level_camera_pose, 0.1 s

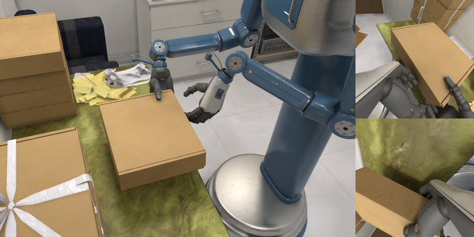R -49 866 1006, 13 -3 -99, 0 100 -3, 82, tips 21 14 177, 30 117 178, 6 118 178, -18 117 173, -39 116 154. L 66 854 1015, -64 63 44, 5 -54 84, 65, tips 21 -23 176, 30 -109 178, 5 -110 178, -18 -110 173, -39 -113 155. Camera 1019, 2 68 73, 100 -3 0
R488717501513497401500600497082t500500500i500500500m500500500r500500500l500500500 L517713504436563544505446584065t500500500i500500500m500500500r500500500l500500500

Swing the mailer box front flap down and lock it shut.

R488716501513496401500600496067t497527497i499485499m500493499r500496500l500498500 L515714503436563544505446584066i500499500
